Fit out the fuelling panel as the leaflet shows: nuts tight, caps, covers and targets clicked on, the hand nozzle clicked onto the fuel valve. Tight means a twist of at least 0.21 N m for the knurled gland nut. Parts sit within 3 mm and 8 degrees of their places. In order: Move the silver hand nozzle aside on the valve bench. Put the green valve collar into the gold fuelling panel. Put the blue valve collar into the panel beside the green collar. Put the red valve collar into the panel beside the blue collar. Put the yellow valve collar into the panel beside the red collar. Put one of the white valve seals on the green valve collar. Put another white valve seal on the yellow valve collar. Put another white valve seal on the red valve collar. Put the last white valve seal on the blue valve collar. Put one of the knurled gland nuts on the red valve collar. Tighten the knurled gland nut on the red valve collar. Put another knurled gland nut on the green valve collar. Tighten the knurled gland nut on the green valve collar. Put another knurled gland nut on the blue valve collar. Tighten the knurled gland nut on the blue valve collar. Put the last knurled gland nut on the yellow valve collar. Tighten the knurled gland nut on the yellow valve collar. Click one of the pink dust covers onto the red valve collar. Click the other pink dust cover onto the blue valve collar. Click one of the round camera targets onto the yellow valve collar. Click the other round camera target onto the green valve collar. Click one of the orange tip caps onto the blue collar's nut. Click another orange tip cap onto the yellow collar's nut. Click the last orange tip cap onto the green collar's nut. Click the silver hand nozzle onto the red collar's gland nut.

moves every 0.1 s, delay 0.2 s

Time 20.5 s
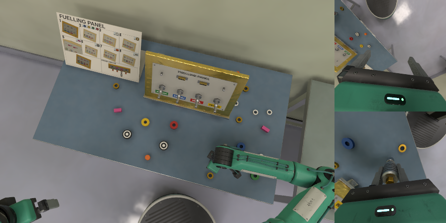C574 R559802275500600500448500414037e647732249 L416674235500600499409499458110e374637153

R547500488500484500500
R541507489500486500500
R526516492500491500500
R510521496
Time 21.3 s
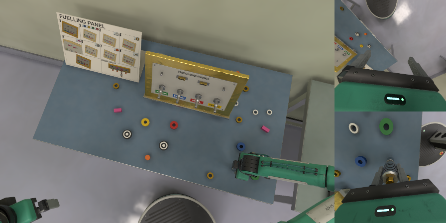C574 R581811270500600500474500404037e654703247 L416674235500600499409499458110e374637153

hold
R500499499
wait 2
R500499498500500500516
hold
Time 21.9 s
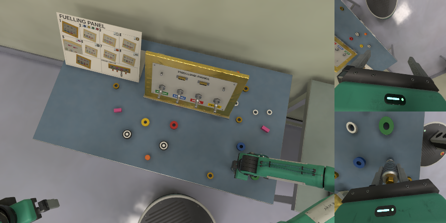C574 R581813270500600500474500404037e654705246 L416674235500600499409499458110e374637153

hold
hold
R500492499
R500479500
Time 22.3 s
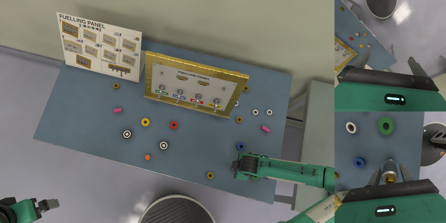C574 R581813270500600500474500404053e654705246 L416674235500600499409499458110e374637153

R499466500
R499457499
R504459497500502500503
R512471494500505500500
